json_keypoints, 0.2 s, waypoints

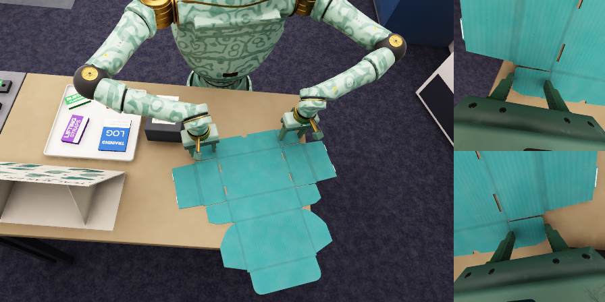R 471 -159 780, 1 9 -100, 3 -100 -9, 62. L 463 155 779, 0 -8 -100, 3 -100 8, 62. Base. Camera 970 -242 1745, -44 15 -88, 20 98 6
{"right": {"points": [470.4, -169.9, 899.3, 470.1, -118.3, 783.5, 472.2, -199.6, 776.1]}, "left": {"points": [462.5, 165.0, 898.9, 464.2, 114.2, 782.7, 461.9, 195.7, 775.9]}, "base": [0.0, 0.0, 0.000]}

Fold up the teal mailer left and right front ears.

{"right": {"points": [468.5, -179.1, 915.4, 468.2, -115.1, 806.3, 470.7, -193.4, 789.8]}, "left": {"points": [461.3, 173.3, 915.2, 463.0, 110.8, 805.2, 461.5, 189.6, 789.8]}, "base": [-0.1, 0.0, 0.000]}
